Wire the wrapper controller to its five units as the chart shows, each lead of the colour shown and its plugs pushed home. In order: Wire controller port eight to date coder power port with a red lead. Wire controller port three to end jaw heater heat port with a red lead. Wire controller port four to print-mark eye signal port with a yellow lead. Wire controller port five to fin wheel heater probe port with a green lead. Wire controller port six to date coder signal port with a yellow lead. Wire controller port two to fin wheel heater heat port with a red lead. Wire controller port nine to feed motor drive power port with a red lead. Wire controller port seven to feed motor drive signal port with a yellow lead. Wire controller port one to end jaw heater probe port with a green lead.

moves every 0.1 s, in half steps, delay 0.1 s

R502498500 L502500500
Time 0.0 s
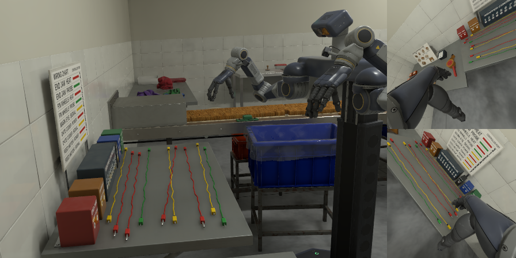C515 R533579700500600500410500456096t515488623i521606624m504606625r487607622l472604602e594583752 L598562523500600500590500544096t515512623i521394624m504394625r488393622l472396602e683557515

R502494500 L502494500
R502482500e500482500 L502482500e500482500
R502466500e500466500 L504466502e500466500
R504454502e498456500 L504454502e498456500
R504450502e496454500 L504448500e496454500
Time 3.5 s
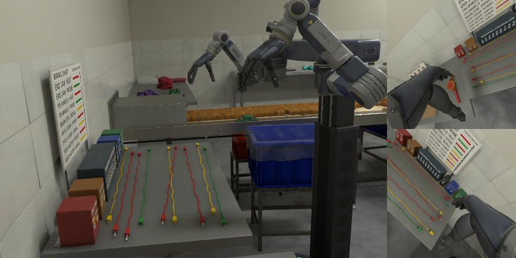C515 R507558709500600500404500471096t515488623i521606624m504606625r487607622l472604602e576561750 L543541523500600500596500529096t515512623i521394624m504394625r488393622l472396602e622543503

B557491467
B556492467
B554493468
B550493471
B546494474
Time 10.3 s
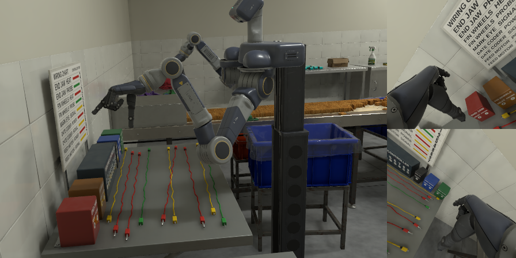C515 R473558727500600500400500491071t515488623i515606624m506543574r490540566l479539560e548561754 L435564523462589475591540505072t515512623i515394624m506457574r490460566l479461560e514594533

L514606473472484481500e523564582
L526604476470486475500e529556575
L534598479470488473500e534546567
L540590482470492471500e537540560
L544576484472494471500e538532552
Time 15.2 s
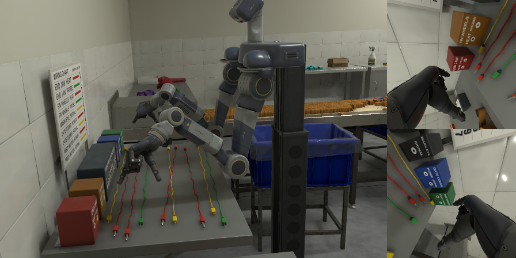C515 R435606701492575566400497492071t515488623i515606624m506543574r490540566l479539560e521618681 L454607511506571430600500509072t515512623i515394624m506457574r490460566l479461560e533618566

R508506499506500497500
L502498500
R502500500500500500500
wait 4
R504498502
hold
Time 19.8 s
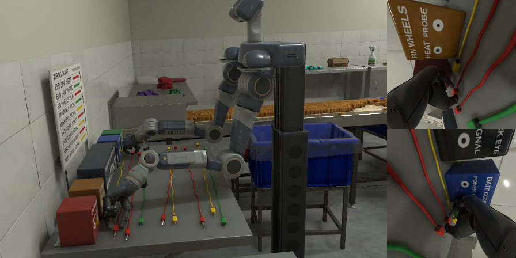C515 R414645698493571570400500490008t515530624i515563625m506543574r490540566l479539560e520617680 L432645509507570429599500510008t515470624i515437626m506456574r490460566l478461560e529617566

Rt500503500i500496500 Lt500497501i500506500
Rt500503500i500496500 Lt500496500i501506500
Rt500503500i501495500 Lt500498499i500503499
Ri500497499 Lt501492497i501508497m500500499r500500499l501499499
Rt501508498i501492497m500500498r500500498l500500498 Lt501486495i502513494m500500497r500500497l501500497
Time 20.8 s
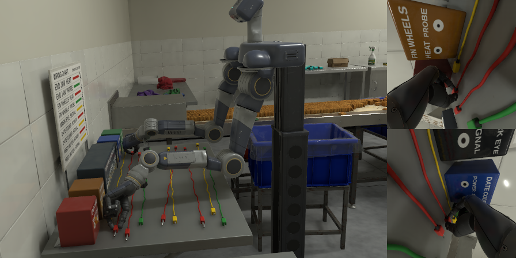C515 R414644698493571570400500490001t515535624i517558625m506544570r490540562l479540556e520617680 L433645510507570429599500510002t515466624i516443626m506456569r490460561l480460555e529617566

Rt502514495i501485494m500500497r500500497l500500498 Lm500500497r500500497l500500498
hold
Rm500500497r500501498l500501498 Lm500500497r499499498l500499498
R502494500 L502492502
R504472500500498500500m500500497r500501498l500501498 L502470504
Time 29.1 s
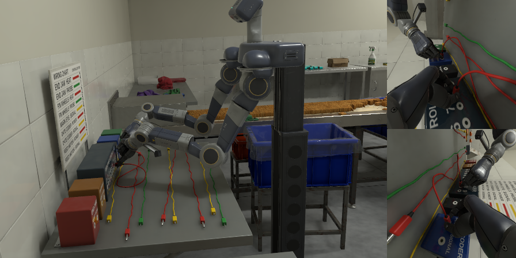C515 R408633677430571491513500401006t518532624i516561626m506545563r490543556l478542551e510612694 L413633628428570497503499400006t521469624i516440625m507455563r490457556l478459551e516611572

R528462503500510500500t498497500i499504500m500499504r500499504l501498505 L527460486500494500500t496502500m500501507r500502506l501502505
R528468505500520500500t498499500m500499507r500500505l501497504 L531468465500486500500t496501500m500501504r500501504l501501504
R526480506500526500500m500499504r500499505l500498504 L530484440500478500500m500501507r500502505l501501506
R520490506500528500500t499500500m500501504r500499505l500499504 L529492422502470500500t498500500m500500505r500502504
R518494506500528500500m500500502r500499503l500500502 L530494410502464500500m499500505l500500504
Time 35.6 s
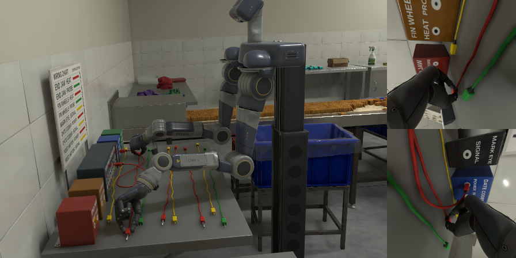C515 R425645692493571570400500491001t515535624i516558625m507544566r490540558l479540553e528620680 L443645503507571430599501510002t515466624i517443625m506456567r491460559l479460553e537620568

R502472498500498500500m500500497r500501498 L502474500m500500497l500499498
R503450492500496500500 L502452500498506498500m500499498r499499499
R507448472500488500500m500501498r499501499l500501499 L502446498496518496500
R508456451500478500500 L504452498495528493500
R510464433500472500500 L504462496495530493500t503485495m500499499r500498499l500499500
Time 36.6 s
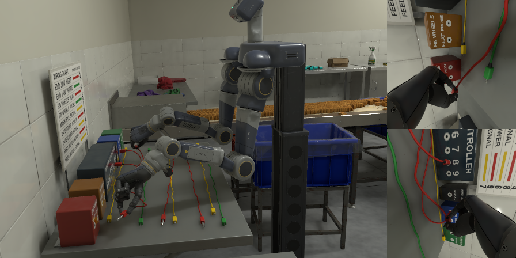C515 R427627665466571562412500452002t515535624i516558625m507545562r490542556l478542551e530620679 L443628502485566427596491472003t516466624i517443625m506454563r490457556l478458551e537619564

R511476421500466500500 L502478496493534493500
R511482421500466500500 L502482496495534491500
R509486422498464500500 L503486494495536491500
R509488422498464500500 L503490494493536491500
R509492422500464500500 L504494496493534493500
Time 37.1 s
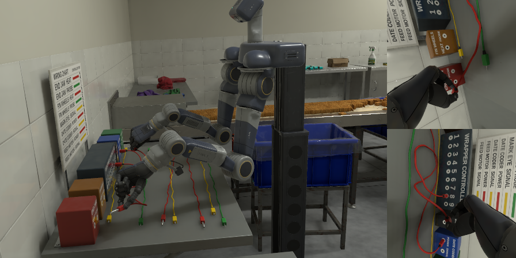C515 R428622642447571547433500426002t515535624i516558625m507545562r490542556l478542551e528620678 L442623501465564431579482442003t516466624i517443625m506454563r490457556l478458551e536618558

R509498421500464500500 L502496496495534493500
R509502421498466500500 L503500494495536491500
R509506422498464500500 L503504492493536491500
R509510422500464500500 L501508494493534493500
R507514422500464502500 L500512496495534493500
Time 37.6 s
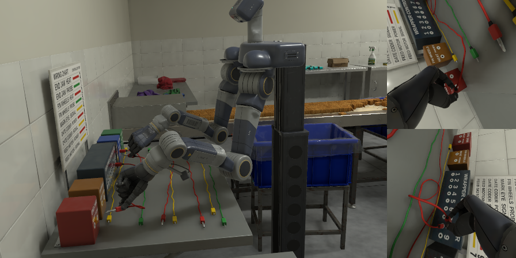C515 R430623618435571527462500407002t515535624i516558625m507545562r490542556l478542551e523619676 L442623499448563442554472421003t516466624i517443625m506454563r490457556l478458551e533615551

R507514422498464502500 L502512496495534491500
R507514422498464500500 L501512494495532491500
R507514422500464500500 L501512494495528493500
R505516424500464500500 L498512496495526493500
R501516440498470500500 L494516497495528493500
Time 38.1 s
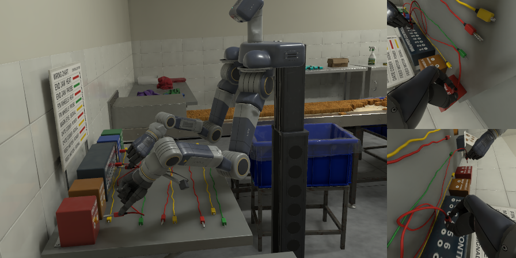C515 R431627595429570504496501400002t515535624i516558625m507545562r490542556l478542551e516616673 L441627498436564456526465410003t516466624i517443625m506454563r490457556l478458551e530611544

R496518459498480500500 L490520495497528494500t503484495i501515495
R488522477498490500500 L486524497496518496500
R481522490498496500500 L482522498
R486516499 L488514501500502500500
R494508503 L494506501
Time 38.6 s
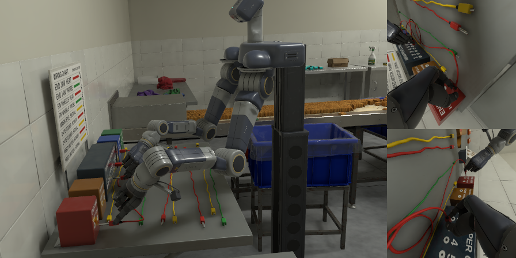C515 R428633585430571494509500400002t515535624i516558625m507545562r490542556l478542551e510612671 L437634497432565466509461408002t518465624i516442626m506454563r490457556l478458551e526606539

R500502504 Lt501486495i503516494
hold
hold
hold
hold
Lt499486495
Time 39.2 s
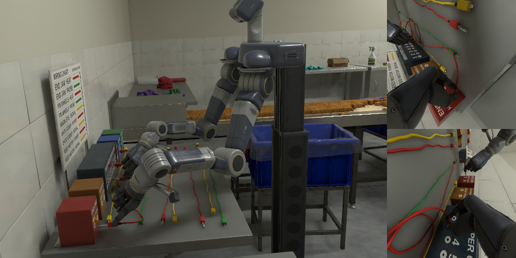C515 R427634586429571493509500400002t515535624i516558625m507545562r490542556l478542551e509612671 L436634497432565466509462408002t518465624i516442626m506454563r490457556l478458551e526606538

hold
hold
hold
L502498502498504500500
R500498502 L500496502498506498500
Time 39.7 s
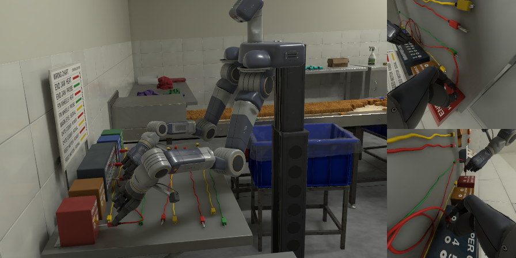C515 R427634586429571493509500400002t515535624i516558625m507545562r490542556l478542551e509612671 L436634497432565466509462408002t517465624i516442626m506454563r490457556l478458551e526606538

L500496502500506498500
R500498502 L500498502500506498500
R500498502 L500496502500506498500
R500498502500502500500 L498496502500508498500
R500498502 L500498502500508498500
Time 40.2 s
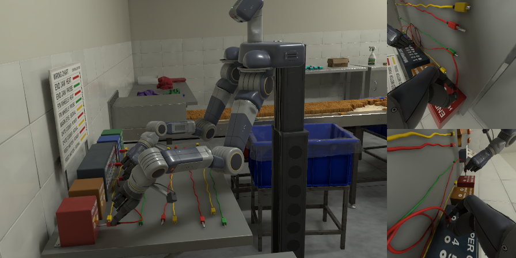C515 R427634586429571493509500400002t515535624i516558625m507545562r490542556l478542551e509612671 L435634497431566470502461408002t517465624i516442626m506454563r490457556l478458551e524604536

R500498500 L500496502500506498500
R498498500500500498500 L498496502500506498500
R498498502 L498496502500506500500
R496498502 L496498502500504500500
R492498501 L492496501
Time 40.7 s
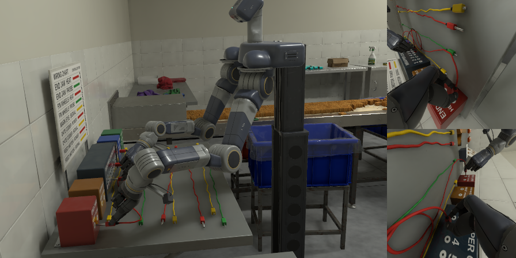C515 R426634585430571494508500400002t515535624i516558625m507545562r490542556l478542551e508611670 L434634497431568475496462408002t517465624i516442626m506454563r490457556l478458551e522601534

R486498501 L488496501
R484498503 L484498499
R482498502 L482498498
R482498502 L482496500i502517493
R486498503
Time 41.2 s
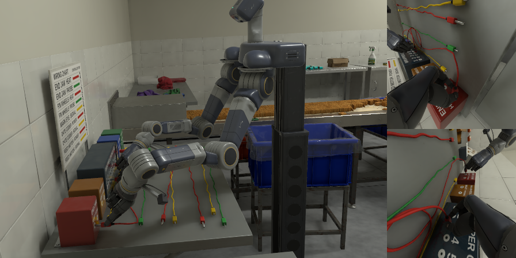C515 R422634585430572494509500400002t516535624i516558625m507545562r490542556l478542551e505609669 L431634496431568475496462408002t518465624i516442626m506454563r490457556l478458551e519598533

L490498501
hold
Lt498486496
Rt502519493i503482493m500500501r500501500 Lt498483494i504520492
R496498504t504530486i506472486l500500501 L496498502500502500500t500472488i506530485m500501501r500501501
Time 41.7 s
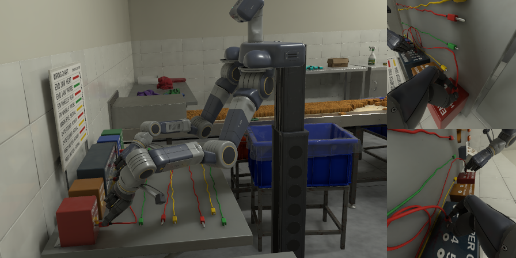C515 R421634585430571494508500400002t515535624i516558625m507545562r490542556l478542551e504608669 L430634496431568475496462408002t517465624i516442626m506454563r490457556l478458551e518597533

R494500501500498502500t505534483i507468482 Lt501467484i507534481
R492500503i507467482 L494500501i505535480
R489498505t504534483l501500499 L490498501498502500500r500499499
R482498504500500500500 L482496500m500499499
R474500504500498500500 L474496498500504500500
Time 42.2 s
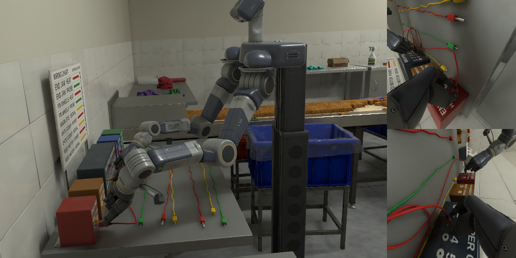C515 R420634585430571493510500400001t516536624i516558625m507545563r490543556l478542551e504608669 L429634496431569476494462408000t518464624i516442625m506455563r490457556l478458551e517595532

R467500505500492502500 L468498495500508498500
R463500505500490502500 L464496495498510498500
R464500503498504502500 L470498497498498504500t501468484
R474502500498518502500 L480500502499484510500
R484500503500510502500 L484498501497492506500
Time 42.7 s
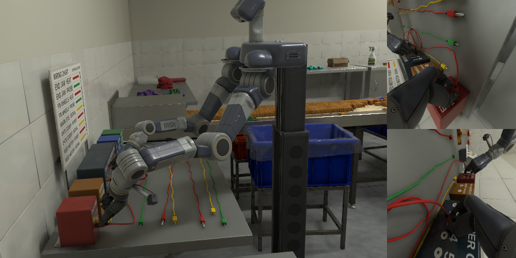C515 R417634584431572492512500401001t518536624i516558625m507545563r490543556l478542551e500605668 L426634496432570477492462408000t519464623i516442626m506455562r490457556l478458551e513589530

R484500505500498502500e487490507 L482498498498504500500
R481500506500496502500e487492509 L482496498
L482496498500502502500
hold
hold
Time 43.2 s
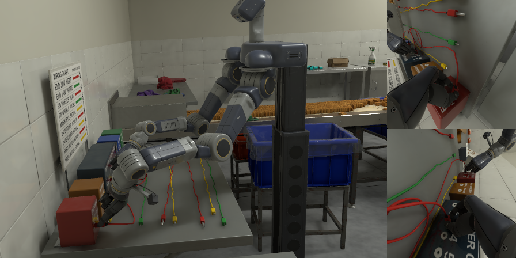C515 R417634584431572492512500401001t518535624i516557625m507545563r490543556l478542551e500605669 L426634496432570478491463408000t520464623i516442626m506455562r490457556l478458551e513590530

R489500505t501527488i505475488 L490498501t500475489i505528487
R496498504t500509497i501491497 L498498502t500491497i502510497
R500498504t500499500i500501500 L502498502t500501500i500499500
R502498504t500498500i500502500 L502498504t500502500i499498500
R502496504t500497500i500503500 L504496504t500503500i499497500
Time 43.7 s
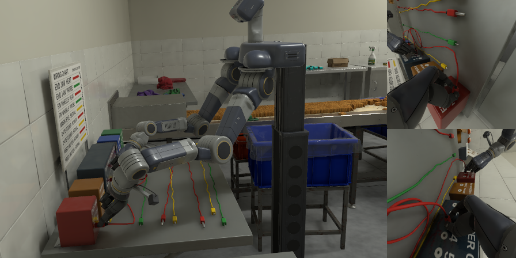C515 R417634584430571492511500401004t518534624i516559625m507545563r490543556l478542551e500606669 L426634496431569478492462408003t520466624i516440626m506455562r490457556l478458551e514592531

R505490507t500496500i500503500 L505492507t499503500i499496500
R515472513t499495500i500505500m500499505r500499502l500499504 L513478515t497505500i499495499m500501505r500502504l501502503
R526458526t498497500i499505500m499500504r500498506l500499503 L520466524502498502500t496504500m500502507r500501503l500501503
R525466558i499503500m499500505r500498506l501498505 L516474528506496503500i500498500m500503506r500502506l500501504
R518482590t498500500i499500500m499501504r500499503l500500503 L506488527508496501500m500500505r500501504l500501502
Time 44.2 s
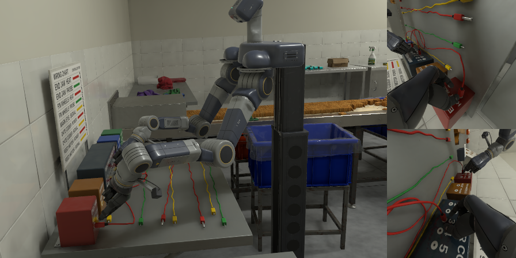C515 R420628589430571492511500401012t517528624i515566625m506545567r490541560l478541554e502608672 L428629499431569478493463407011t517471624i515435625m506456568r490458559l478459554e517596533

R513492604i500499500m500498505r500500502l500500503 L498498522508498501500t499500500m500500505r500500504l500500502
R510494607m500498504r500500502l500500502 L498502520508498501500t499500501m500499504r500500502l501501504
R510496607m500499503 L498502520508496501500r500500502l501501503
R513494606r500500502l500500501 L498502520508496503500r500500502l501501503
R513494606m500501501r500500502l500500501 L500502520508496503500r500500502
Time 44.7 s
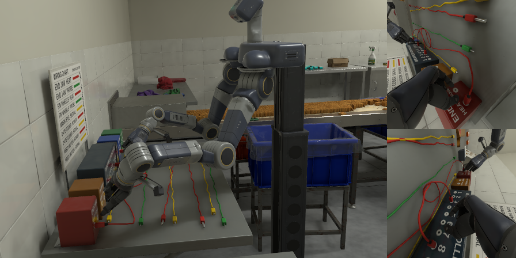C515 R424625617430571492511500401011t515528624i515566625m506543573r490540564l478540558e514615683 L428629505431570481496470405012t515472625i515434626m507457574r490459564l479461559e517598535

R512494608 L500502520508496501500r500501501l500500501
R508496607m500500501 L498502522508496501500
R504498607l501499501 L496502522508496503500m500500501
R498502608 L496504522508498503500
R492504608500502500500 L498504522510498501500
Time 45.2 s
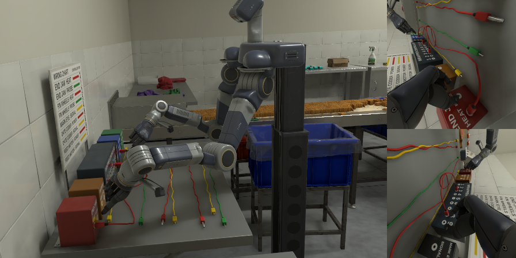C515 R426624646430571492511500401011t515528624i515566625m506543574r490540566l479539559e523618689 L427631510431570484501478402012t515472625i515434626m507457574r490460566l479461560e518601538

R484506605 L500502522510496501500
R479510602 L500502520508496501500
R473512602 L498504520508496501500
R469514600 L498504522508496503500
R467514597 L498502522508496503500
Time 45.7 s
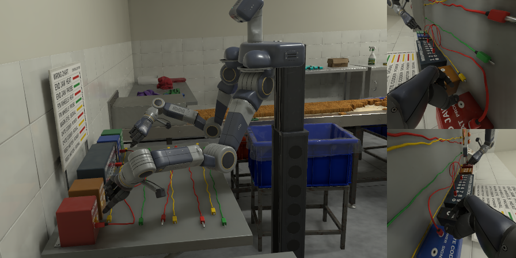C515 R420627675430571492511500401011t515528624i515566625m506543574r490540566l479539560e521616696 L426632516431571488504487401012t515472625i515434626m507457574r490460566l479461560e518603540

R467514599 L498502520508496501500
R467514599 L498502518508496501500
R467514597 L498504518510496503500
R469512596 L498504520510498503500
R472512592 L498504520508498501500
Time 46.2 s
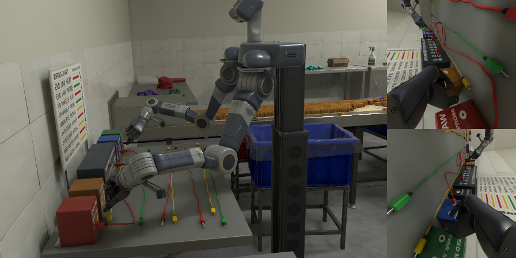C515 R410631703430571492511499401011t515528624i515566625m506543574r490540566l479539560e511608706 L425633522430571491508495400012t515472625i515434626m507457574r490460566l479461560e519605544

R477510572502502500500 L501502514506498501500
R486506549 L501500510504498502500
R494502526
R499500510
R500500504 L502500500
